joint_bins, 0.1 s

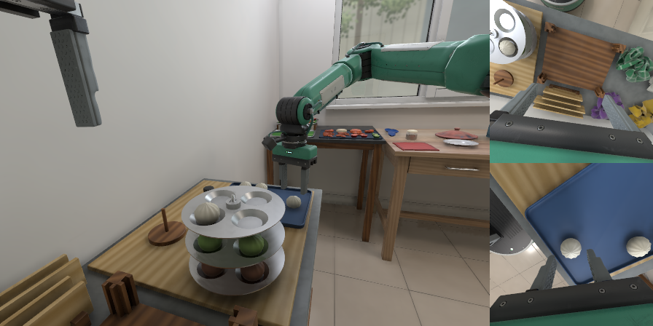R joints 107 58 -122 120 -90 71 -5, 489 -294 896, -1 0 -100, 90 -44 0, 52. L joints 113 36 -97 85 -72 99 -131, 639 204 1152, 0 0 -100, 0 100 0, 110. Torso joints 612. Base. Camera 449 302 1164, 27 -91 -31, -96 -27 -5

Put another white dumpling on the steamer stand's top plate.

124 127 127 127 124 125 129 120 128 128 128 128 128 128 128 255 128 128 128 128
